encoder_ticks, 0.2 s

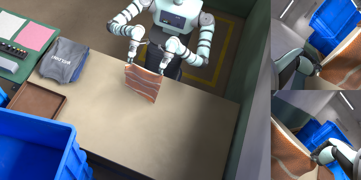R joints 73 42 -33 106 79 -121 95, 566 -128 1203, 27 0 -96, 96 0 27, 0, tips 12 34 103, 18 40 105, 4 34 103. L joints 74 28 -29 102 74 -132 98, 564 73 1204, 27 0 -96, -96 0 -27, 0, tips 12 -30 104, 17 -34 102, 3 -39 106. Torso joints 302. Base. Camera 1490 206 2671, -45 -14 -88, -38 93 5
2882,2525,1671,3251,2949,667,3130,0,12,34,103,18,40,105,4,34,103,2886,2362,1716,3205,2892,542,3163,0,12,-30,104,17,-34,102,3,-39,106,302,0,0,2048

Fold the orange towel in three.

2887,2513,1673,3215,2910,705,3089,0,16,58,90,15,20,93,5,29,100,2895,2361,1713,3170,2847,598,3115,0,17,-57,91,15,-20,94,4,-29,100,302,0,0,2048
